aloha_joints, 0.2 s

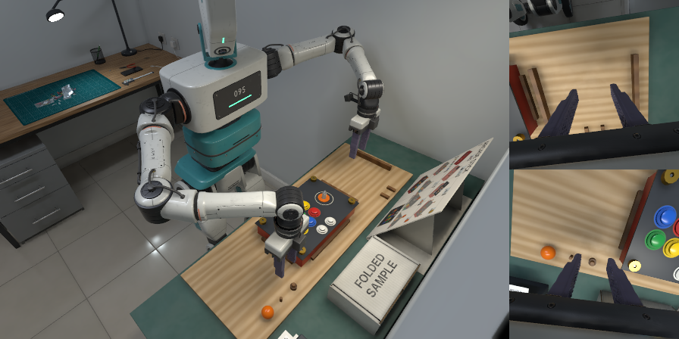R joints 81 38 -83 83 -97 91 -141, 532 -219 905, 0 0 -100, -10 100 0, 48. L joints 110 66 -119 109 -86 78 -140, 423 341 920, 0 0 -100, 1 100 0, 60. Torso joints 376. Base. Camera 813 -588 1681, -54 51 -67, 72 70 -4
[1.920, 1.151, -2.069, 1.906, -1.496, 1.357, -2.435, 0.47, 1.416, 0.659, -1.450, 1.443, -1.692, 1.583, -2.461, 0.37, 0.376, 0.000, 0.000, 0.000]

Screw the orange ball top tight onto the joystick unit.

[1.920, 1.151, -2.069, 1.906, -1.496, 1.358, -2.435, 0.47, 1.406, 0.720, -1.447, 1.364, -1.691, 1.562, -2.615, 0.37, 0.376, 0.000, 0.000, 0.000]
